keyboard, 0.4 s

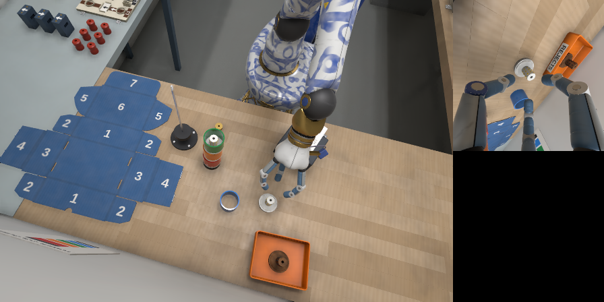R 175 632 172, -18 85 -50, -29 -53 -79, 51, tips 0 -34 147, 29 17 147, -29 17 146. Base. Camera 718, 5 92 39, 100 -5 0

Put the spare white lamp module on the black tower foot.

> f2 s1 x1 thumb 0 2 0 index -2 -1 0 middle 2 -1 0
